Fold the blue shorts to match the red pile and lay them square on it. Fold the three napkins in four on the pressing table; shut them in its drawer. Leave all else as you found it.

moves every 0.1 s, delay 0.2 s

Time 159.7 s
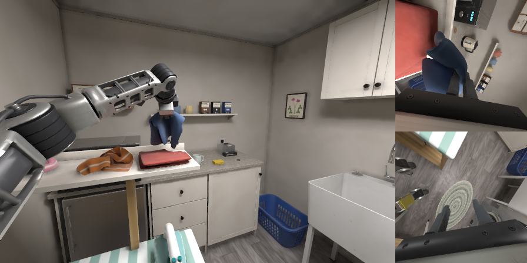C509 R548595277514595529541467585054e611548247 L463505406485552584483415550010e427508312 E523509

L485504525
L488503520502500500500
L492502513
L495500506
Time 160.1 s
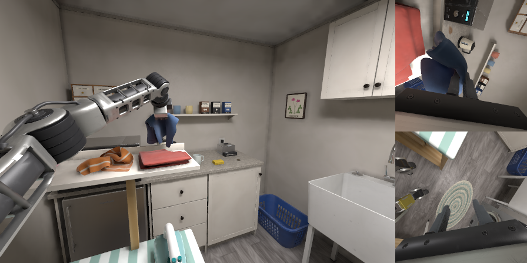C509 R548596277514595529541467585054e611548247 L455507418485550585483414548010e430510314 E523509

hold
L500500500
hold
hold
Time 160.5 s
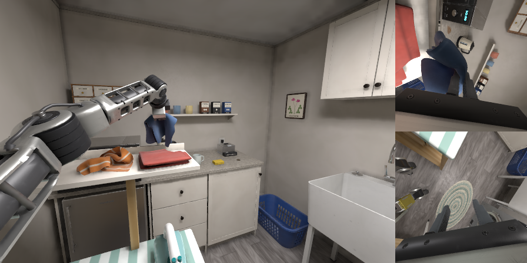C509 R548596277514595529541467585054e611548247 L454507420485549586483413547010e432511315 E523509

hold
hold
hold
hold
